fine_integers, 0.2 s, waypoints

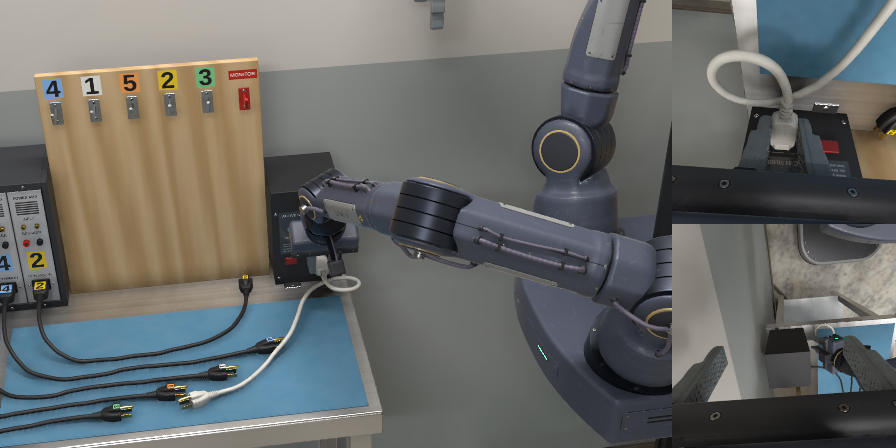R 276 -349 476, 0 0 -100, 0 100 0, 110. L 473 -255 56, -1 -45 -89, 100 -1 0, 23. Camera 674 1333 1155, -12 -84 -54, -99 15 -1
27636,-34882,47564,3,-31400,-6,11000,47298,-25541,5594,19737,19514,-4765,2289

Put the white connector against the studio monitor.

27642,-35017,47494,-8,-31406,-13,11000,47171,-26086,5572,19597,19629,-4746,0
